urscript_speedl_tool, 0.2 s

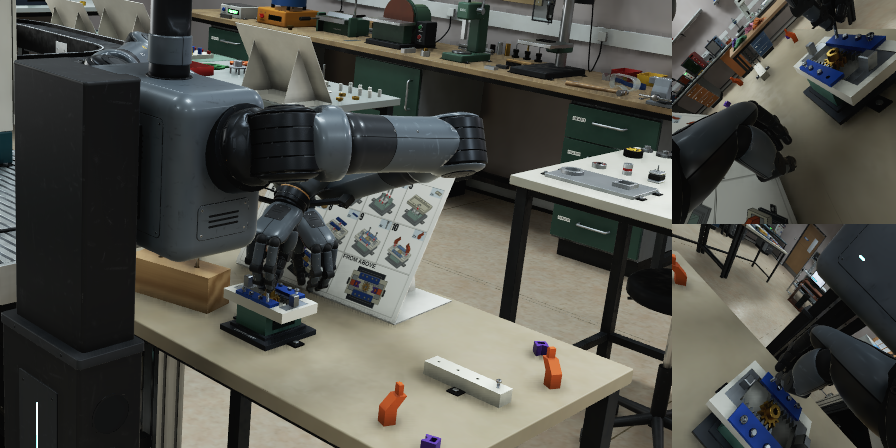R -62 623 1660, -8 99 -11, -47 -14 -87, 0, tips 18 42 122, 24 58 125, 6 55 125, -13 41 61. L 2 689 1852, 0 100 0, -66 0 75, 19, tips 17 -29 123, 25 -64 125, 6 -64 125, -13 -41 67. Base. Camera 734, 2 29 96, 100 -8 0

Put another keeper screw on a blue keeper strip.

speedl(in_tool([0.000, -0.002, 0.010, 0.00, 0.00, 0.00]), a=5) # right
rq_move(255) # right
set_thumb([0.000, 0.000, 0.000]) # right
set_index([0.000, 0.000, 0.000]) # right
set_middle([0.000, 0.000, 0.000]) # right
set_ring([0.000, 0.000, 0.000]) # right
speedl(in_tool([0.000, 0.000, 0.000, 0.00, 0.00, 0.00]), a=5) # left
rq_move(205) # left
set_thumb([0.000, 0.000, 0.000]) # left
set_index([0.000, 0.000, 0.000]) # left
set_middle([0.000, 0.000, 0.000]) # left
set_ring([0.000, 0.000, 0.000]) # left
set_base([0.000, 0.000, 0.00])
